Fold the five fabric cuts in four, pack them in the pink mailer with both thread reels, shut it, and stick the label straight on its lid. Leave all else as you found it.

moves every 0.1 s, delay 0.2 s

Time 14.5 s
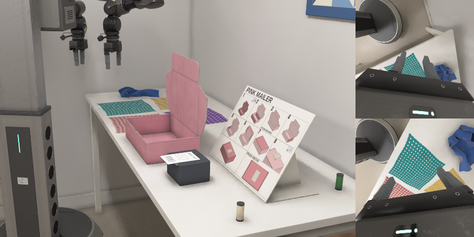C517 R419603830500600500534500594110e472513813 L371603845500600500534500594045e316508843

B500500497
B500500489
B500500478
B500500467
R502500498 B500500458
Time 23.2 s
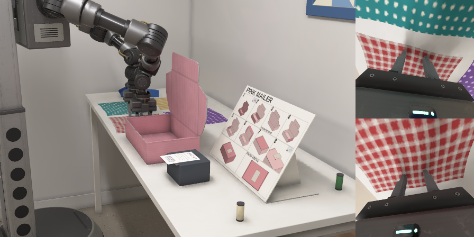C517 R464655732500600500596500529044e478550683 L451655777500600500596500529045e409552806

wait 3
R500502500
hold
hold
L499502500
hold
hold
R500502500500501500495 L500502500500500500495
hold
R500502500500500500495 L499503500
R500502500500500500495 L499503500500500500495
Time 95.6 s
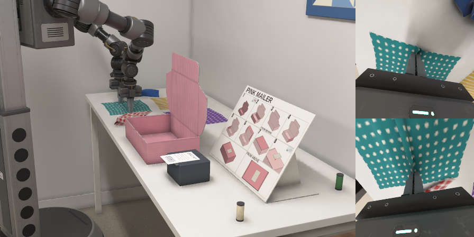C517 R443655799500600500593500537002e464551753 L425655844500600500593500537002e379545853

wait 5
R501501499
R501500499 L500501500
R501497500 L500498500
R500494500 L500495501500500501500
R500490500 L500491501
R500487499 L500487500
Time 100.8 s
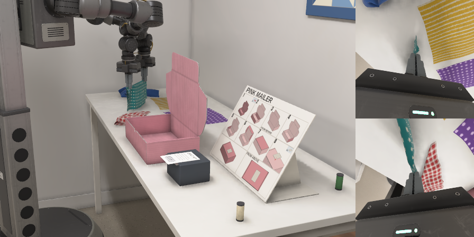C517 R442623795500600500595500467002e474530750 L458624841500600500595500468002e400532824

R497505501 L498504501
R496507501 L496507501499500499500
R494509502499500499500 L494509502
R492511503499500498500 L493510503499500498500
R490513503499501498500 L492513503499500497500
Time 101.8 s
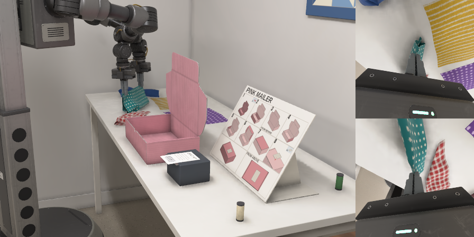C517 R435634797505600498594494468002e466537757 L451634844505600498595495468002e393535838

R486515504498500496500 L486514504498500495500
R486514505499500495500e479506517 L486514504498500495500
R486513505499500495500e478506517 L486514505498500495500
R485513505499500496500 L486513505498500496500
R485513504498500496500 L486513505498500496500
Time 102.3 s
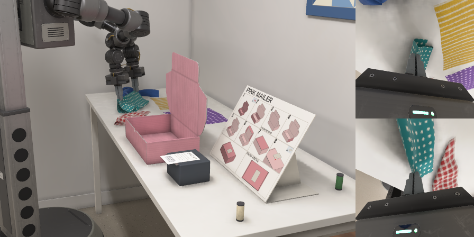C517 R429641800513599496594486468002e456542765 L445641846513599496594486468002e384537851

R485512505499500496500 L485512504499501496500
R485512505499500496500 L484512505499500496500
R485511505499500496500 L484511506499500496500
R484511505498500496500 L484511506498500496500
R484510505499500496500 L485511505498500496500
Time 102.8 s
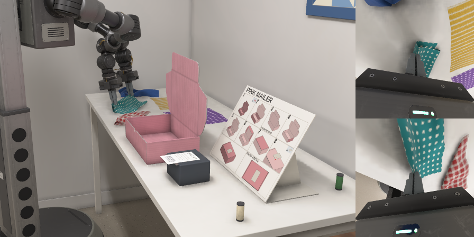C517 R421647802519598493593480468002e444547771 L437647849519598493593479468002e375541860

R485509504499500496500 L486509504499500496500
R487508503499500497500 L488507503499500497500
R490506503499500498500 L490506503499500498500
R492504503500500498500 L491505503499500498500
R494502502 L494503502
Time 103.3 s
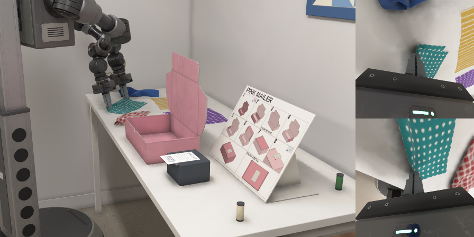C517 R414652804525596491591474469002e433552776 L431651851525596491591474469002e366544865

R496502501500500499500 L497502502
L499501500
hold
hold
hold
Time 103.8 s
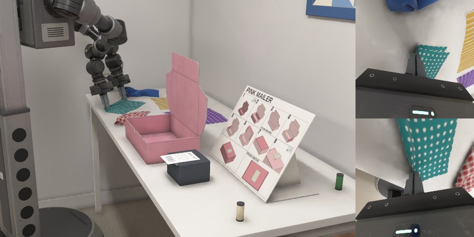C517 R413652805526596491591472469002e430552777 L429652851526596491591472469002e364545867

hold
R500500500500500500540 L500500500500500500540
hold
hold
hold
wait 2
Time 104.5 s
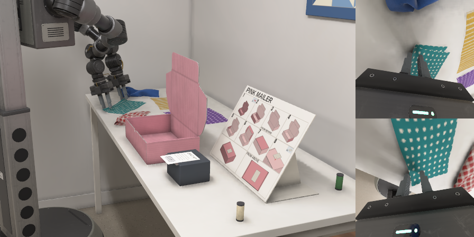C517 R413652805526596491591473469040e430552776 L429652851526596491591472469031e364545867

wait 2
R500499500 L500499500
R500498500 L499498500
R499496500 L499496500
R499493500500500501500 L498493501501500500500
R498490501 L497490501501500501500
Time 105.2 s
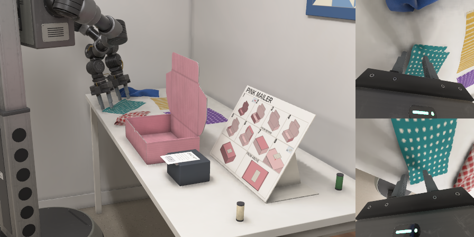C517 R413652805526596491591473469042e430552777 L429652851526596491591472469042e364545867

R498486501500499501500 L496487501
R498484501501498502500 L495484501501499502500
R499485500501498502500 L495484503501497502500
R501487499501497502500 L495487501501496502500
R504491499500495503500 L495491500500495503500
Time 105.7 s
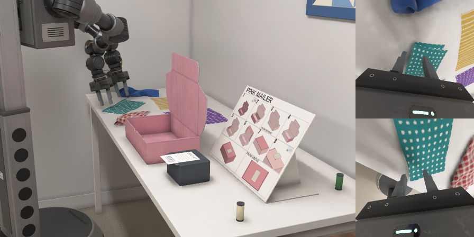C517 R412646805524597492592475470042e434548777 L427646852524597493592475470042e363540870

R507492499501493503500 L496492500500494503500
R511493498502491503500 L495493500500491504500
R514493498502488503500e522489492 L493493499499489504500
R517494499502486503500e524488490 L493494497499487504500
R518494500503485503500e525486489 L492494496498485504500
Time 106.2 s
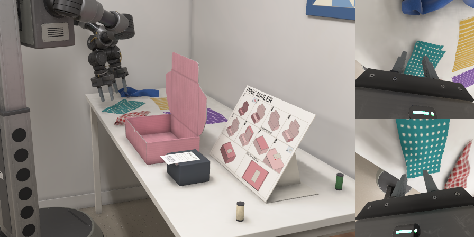C517 R415641805520598497596480481042e443544774 L424641852520598495596479481042e362537871

R519495500503483504500e527488486 L492495495498484504500
R520495501503482504500 L492496495497483503500
R520496502502481504500 L493497493497483503500e498500501
R520496504502481503500 L493497492497482503500e500500500
R519497505502481503500 L494497490497482503500
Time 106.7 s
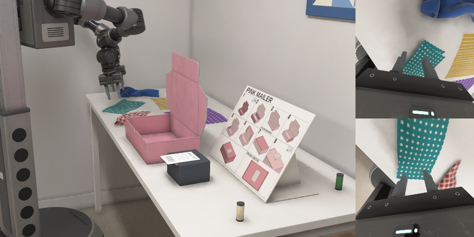C517 R425639805513599507598486511042e455538767 L420639850515599496598485511042e361537871

R519498505502482503500 L494498489496482502500
R517499505502483504500 L495499490497483502500
R515499506502483504500 L495500490497484502500
R513499507501484503500 L497499489497484501500
R513500508501484503500 L497500489497484501500
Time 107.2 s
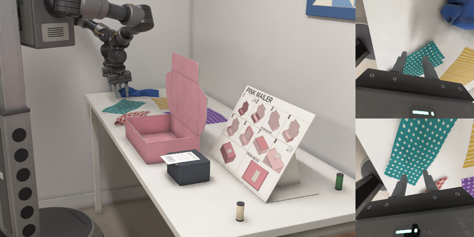C517 R433638808505599512592491538042e464534760 L418638845513599495592490538042e361539871

R510501508500485503500 L498501489498485501500
R510501508500485502500 L498501489498485501500
R509501508500485502500 L500501489497485500500
R508502508500485502500 L500502489497485500500
R507502509500485503500e496496506 L501503488497485501500
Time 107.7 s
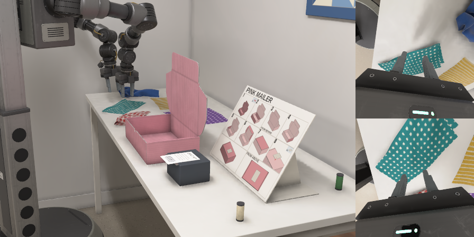C517 R439638811497599513579494562042e466533759 L417638840513599494578493562042e360542871

R506502509500485503500 L502502488498485501500
R505503509500484502500 L503503488498485500500
R504504509500485502500 L504504488498486500500e503506495
R503504508500486502500 L504504489498486500500e504505495
R502504508500487502500 L504504490498486500500
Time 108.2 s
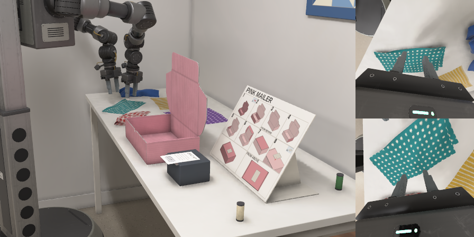C517 R442640816489599511560498580042e463532762 L417639834514599493560497580042e361546868

R501504506500488501500 L504504491499488499500
R500504506500489500500e492508505 L505504493499490499500
R500504505500491500500e493509504 L504504494499491499500
R500503503499493501500 L504503495499492500500
R500502503499494501500 L503503496499494500500
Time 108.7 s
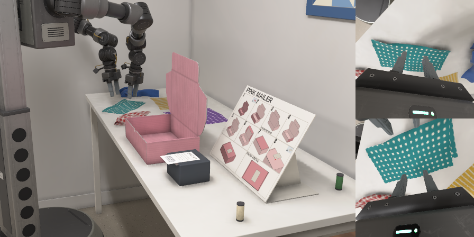C517 R443642819485599507541499591042e459535765 L420642830516599494542499591042e362550866

R500502502500495500500 L503502497500495500500
R500502502500497500500e497506500 L501501498500497500500
R500501501500498500500e499507498 L501500498500498500500
hold
hold
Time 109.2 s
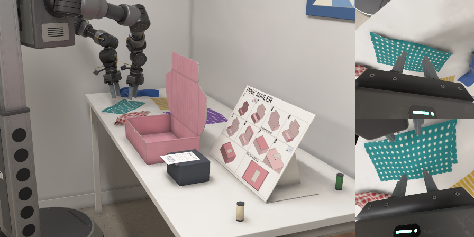C517 R443643821483598505533500594042e456537767 L421643828516599495533500594042e363551864

L500500500
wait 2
R499503499 L500504500
R499508499 L501508499
R498513499500501500500 L501513499500501500500
R498516499501502500500 L502517499500502500500
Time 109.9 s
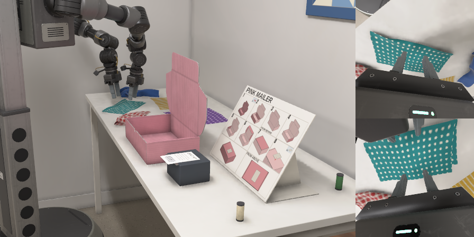C517 R443644820483598505533500595042e456538766 L421644828516599495533500594042e363552864

R497519498500503500500 L502519499500502500500
R497519498 L502518498500502499500
R497515499500502500500 L502515498500502499500
R498511499 L501511499
L501506500500501500500
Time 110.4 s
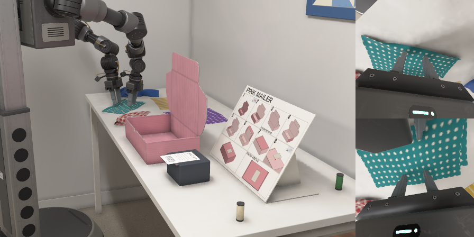C517 R442653820483598506536500593042e453545766 L422653827517598494536500593042e364557861

R500502500
hold
hold
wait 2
R500502500 L500501500
R500503500 L500502500
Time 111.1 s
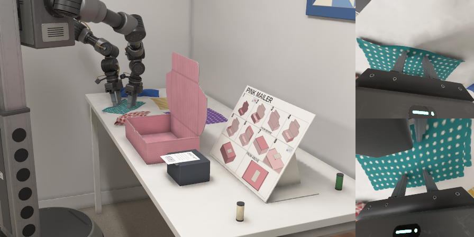C517 R441654820484598506537500593042e452547766 L422654827516598494537500593042e364558860

R499503500 L500503499
R499503500
hold
L500503500
hold
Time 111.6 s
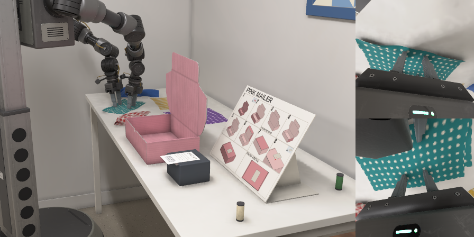C517 R441655820484599506537500593042e451547767 L423655827517598494537500593042e364558860

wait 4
R499503500500500500495 L500503500500500500495
hold
hold
R500503500501500500495 L500503500500500500495
hold
R500503500500500501495 L500503500500500500495
hold
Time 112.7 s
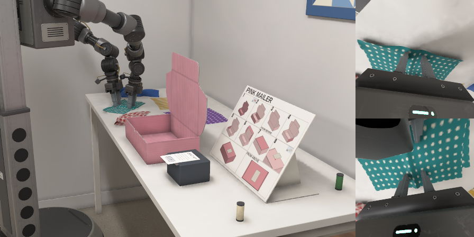C517 R441655820484599507537500593032e452547767 L423655827517598494537500593033e364558860

R500502500500500500495 L500503500500500500495
R500503500
R500503500500500500495 L500503501500500501495
hold
R500503500500500500495 L500503501500500500495
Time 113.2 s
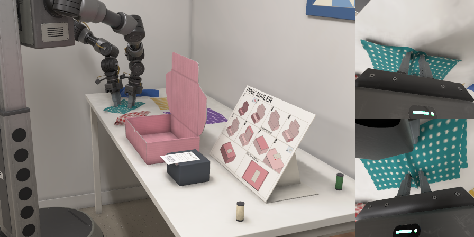C517 R441655820484599506537500593017e451547767 L423655827517598494537500593019e364558860

hold
R501503500500500500496 L499503500500500500495
hold
R501503500500500500497 L499504500500500500497
hold
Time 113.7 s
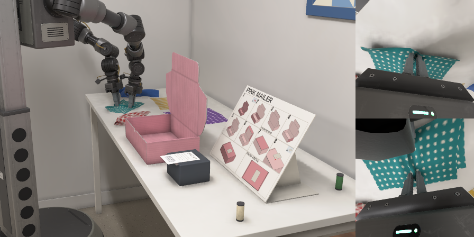C517 R441655820484599506536500593010e451547767 L423655827517598494537500593009e364558860

L499504500500499501497
hold
L499503501
hold
hold
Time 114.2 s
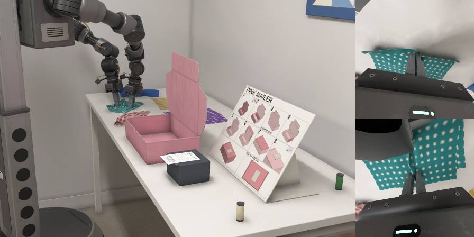C517 R441655820484599506536500593008e451547767 L423654827516598494536500593002e364558860

L499504501500500500504
hold
hold
hold
L499503501
R500504500
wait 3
R500501500 L499501501499500501500
R500498500501500500500 L499499501
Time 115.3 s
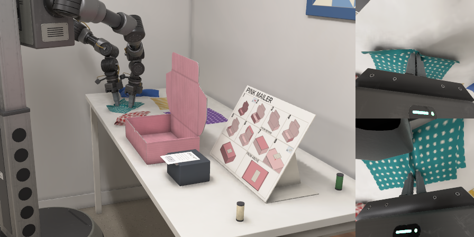C517 R441655820484599506536500593008e451547767 L423654827517598494536499593002e364558860

R501492500 L500493501
R501484500 L500485500500501500500
R501477500500501500500 L500477500
R500473499 L499473500
R501470499 L500470499500500501500
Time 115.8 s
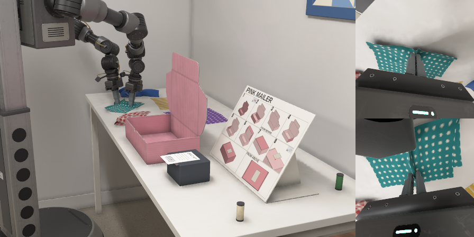C517 R441648820484598507537499593008e455543765 L423648827517598493537500593002e364555862

R501468499 L500469500
R501468498 L500469500
R501467498 L500468500
R501468498500501500500 L500468498500501501500e505478506
R501468497e510475495 L500468498e506477505
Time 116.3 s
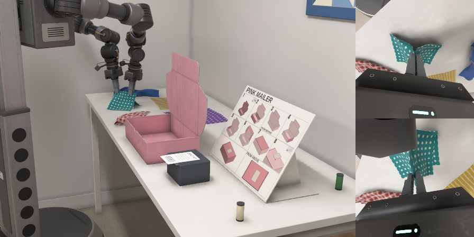C517 R441634819484598507537499593008e462532763 L423634827516598493537500593002e364547866

R501468495500501500500e510474494 L500469497501502500500e507475504
R501468494500502500500 L500469496501502500500e508468504
R500468492501502500500 L500469494501502500500e509469502
R500468491501502499500 L500468493501502500500e510467500
R500470490502502499500 L500469492502503500500e509468499
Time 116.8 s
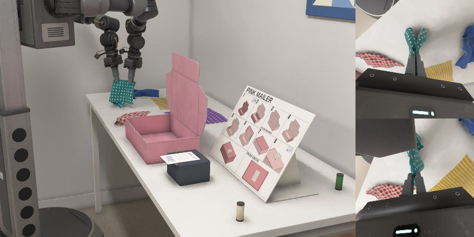C517 R441618817484598509540498592008e468520759 L423618826516598494540499592002e368533868

R500472490502503499500 L499471492502503500500e508470498
R500476491 L500477493502502500500e509472496
R500481492501502500500 L500482494501502500500e508473496
R500487495 L500488496e505480497
R501492496500501500500 L499491498500501500500
